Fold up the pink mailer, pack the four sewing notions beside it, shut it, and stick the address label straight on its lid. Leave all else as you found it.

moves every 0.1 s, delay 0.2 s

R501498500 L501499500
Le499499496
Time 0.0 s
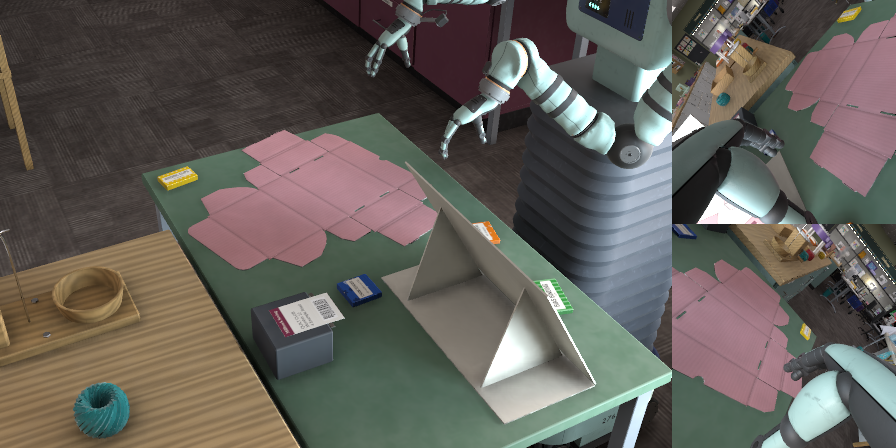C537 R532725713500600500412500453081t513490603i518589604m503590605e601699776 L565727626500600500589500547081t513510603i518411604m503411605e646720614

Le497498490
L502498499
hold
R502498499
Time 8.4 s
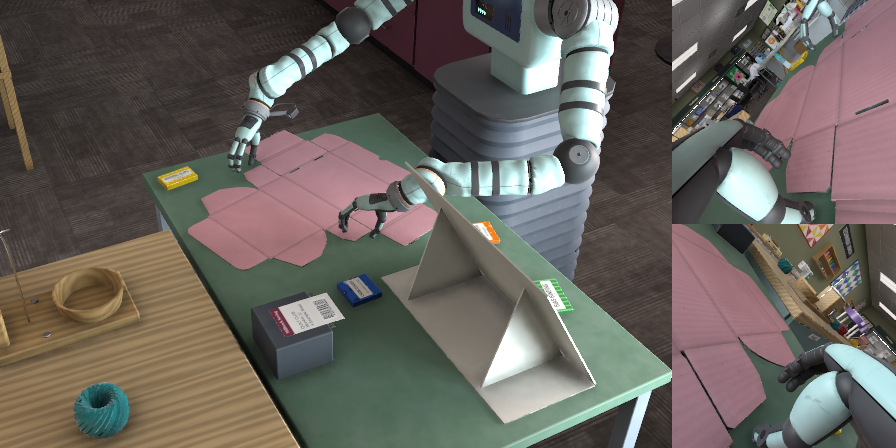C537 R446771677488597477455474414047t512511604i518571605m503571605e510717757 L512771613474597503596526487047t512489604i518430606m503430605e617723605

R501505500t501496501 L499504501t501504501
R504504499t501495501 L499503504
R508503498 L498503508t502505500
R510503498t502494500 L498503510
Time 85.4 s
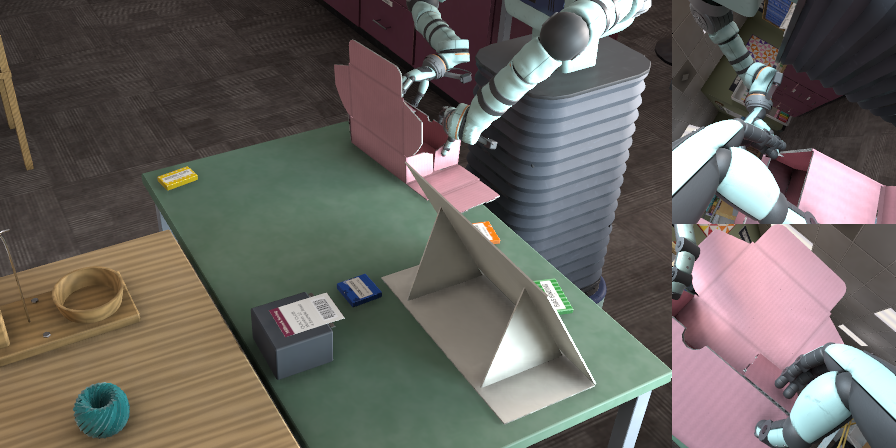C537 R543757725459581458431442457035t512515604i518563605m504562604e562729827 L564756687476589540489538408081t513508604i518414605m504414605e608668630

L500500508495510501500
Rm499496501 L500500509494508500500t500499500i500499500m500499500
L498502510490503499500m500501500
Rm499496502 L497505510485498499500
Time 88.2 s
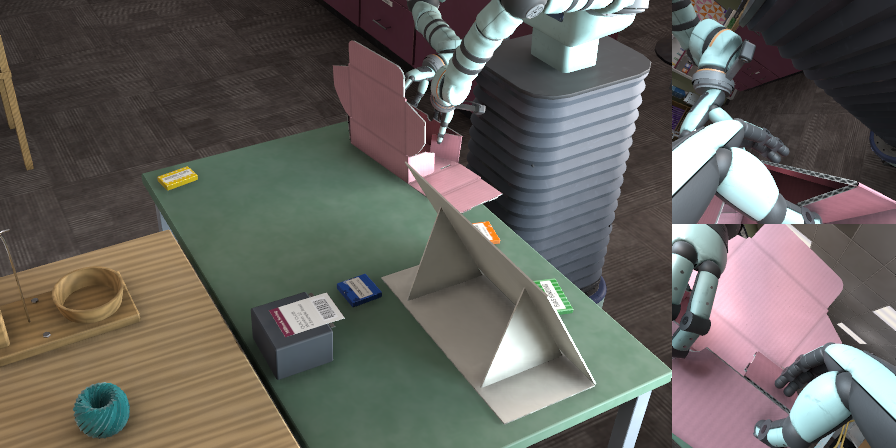C537 R543757726458581458431442457036t513515604i518563605m503564605e562729827 L562761699488599503492502400066t512500605i518423606m504421606e591655649

L503497492504506504500t501506500i500495500m500495500
L503497492504506503500t500499501i500497500
Rm500491499 L502498492504505503500t500498501i500497500m500496500
L502497492504504504500t500498501
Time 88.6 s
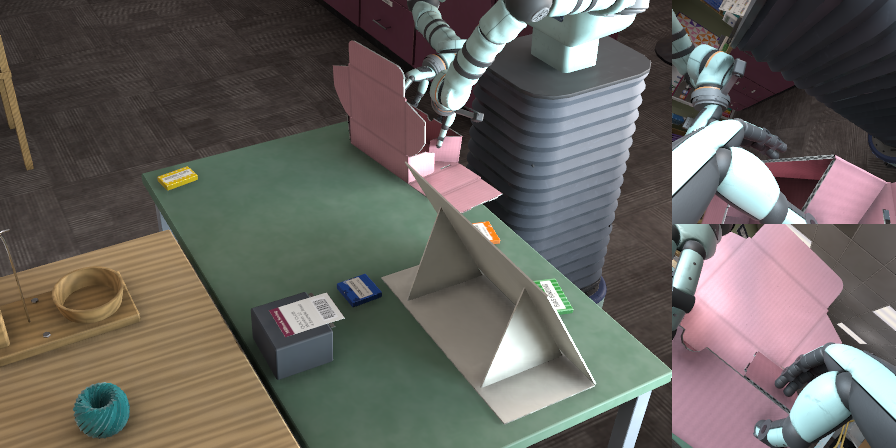C537 R543757726458581458431442457036t513515604i518563605m504564605e562729827 L563760695483598509480505402081t513511603i518417606m504417606e593656647

L503492491505502504500i500499500
L504488489506500503500
Rm499491500 L504486488507498503500
L503485489506497502500t499497501i500502500m500502500
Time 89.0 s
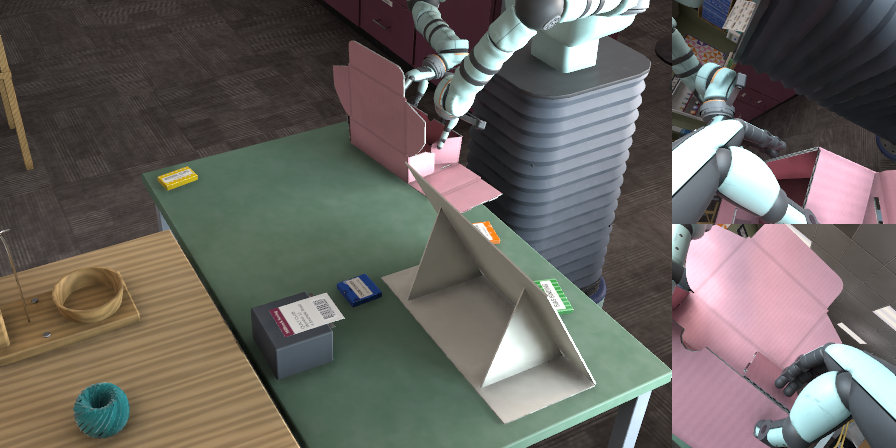C537 R543757726458581458431442457036t513515604i518563605m504564605e562729827 L564758692479596517475511404081t513509604i518414605m504413606e597657641

L501485492504495500500t499495502i500501501m500501500
L498484494502493497500t500488502i500505501m500503500
Rm500490499 L497483495501491496500t500497500i500502500m500503500e505483500
L498485496500491496500t500493501i500506501e505484500
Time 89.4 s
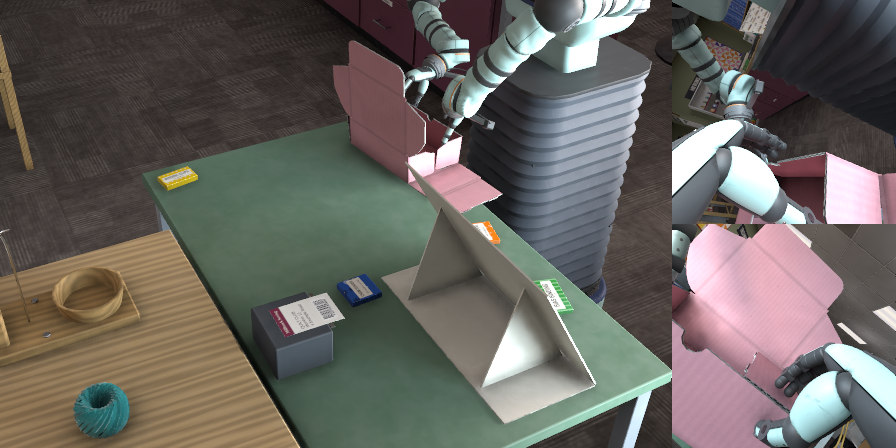C537 R543757725458581458431442457036t513515604i518563605m503564605e562729827 L565751687476594522481518403077t513505605i518416606m504414606e605656634

L499491498500495498500t500504499i500500499
Lt500497500i500502500m500502500
Rm501490499 Lt500489501i500506501m500505500
Lt500503499i500498500m500501500
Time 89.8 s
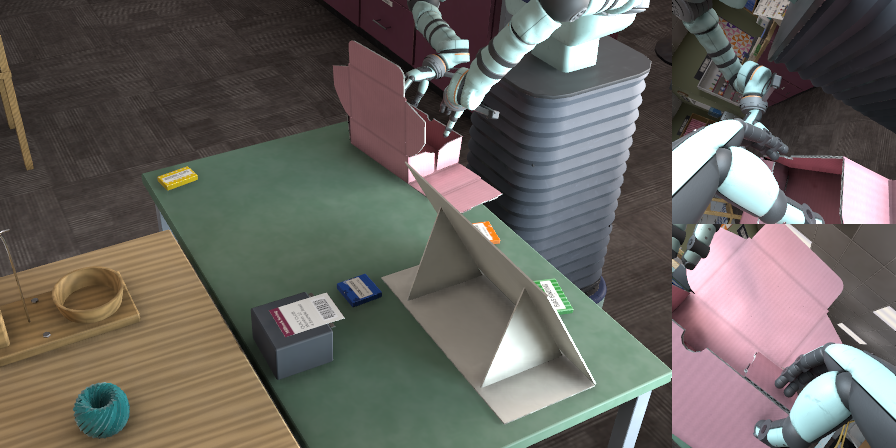C537 R543757725458581458431442457036t513515604i518563605m503564605e562729827 L564747686478595520492519402069t513500605i518420606m504418606e607650633

Li500496499m500499500
hold
L500499499
hold
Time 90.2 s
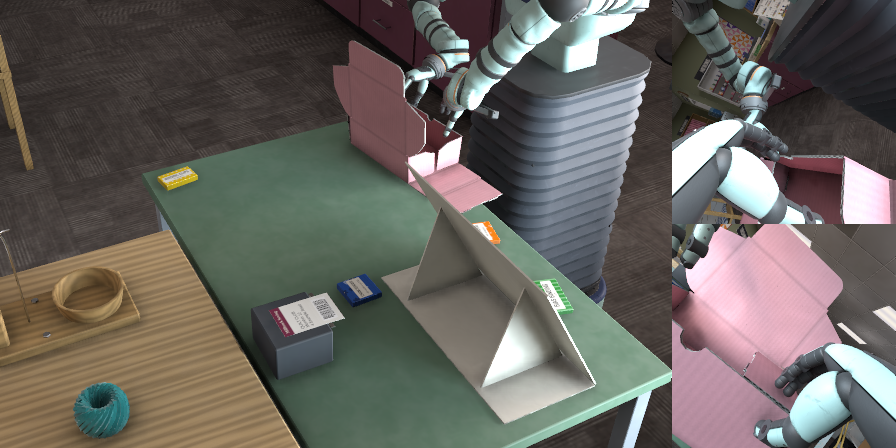C537 R543757726458581458431442457036t513515604i518563605m504564605e562729827 L564747686478595520492519402069t513501605i518419606m504419606e607650633

hold
R499506500500500498500m499491499 L502499497501498500500t500499500i500501500
R498507500499499500500t500504500i500498500m500496500 L514501484506491501500t500494500i500507500m500505500
R497507500498498502500t500507499i500495499 L527502469511485502500t500489500i500511500m500511500
